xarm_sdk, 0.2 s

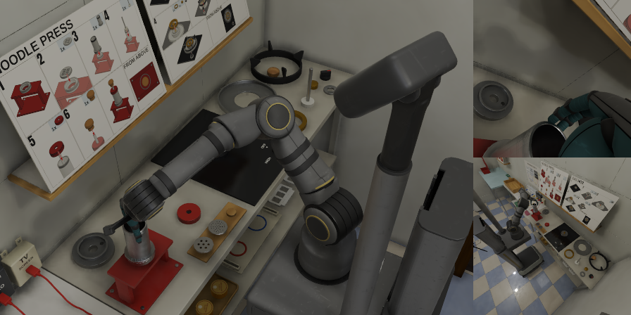R 452 216 214, 1 1 -100, 81 -59 0, 65, tips 12 0 105, 18 78 105, 4 78 105. Base. Camera -151 801 1186, 36 -63 -69, -87 -49 0
arm.set_servo_cartesian([451.9, 216.4, 213.6, 179.9, -0.6, 54.1])
arm.set_gripper_position(690)
arm.move_thumb(12.3, 0.1, 104.5)
arm.move_index(18.2, 78.1, 105.5)
arm.move_middle(3.7, 78.1, 105.1)
base.move(0.0, 0.0, 0.0)

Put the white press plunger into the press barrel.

arm.set_servo_cartesian([448.3, 201.5, 239.4, 180.2, 0.0, 54.0])
arm.set_gripper_position(506)
arm.move_thumb(12.4, 10.3, 104.5)
arm.move_index(17.7, 68.0, 105.5)
arm.move_middle(3.7, 67.4, 105.1)
base.move(0.1, 0.1, 0.0)
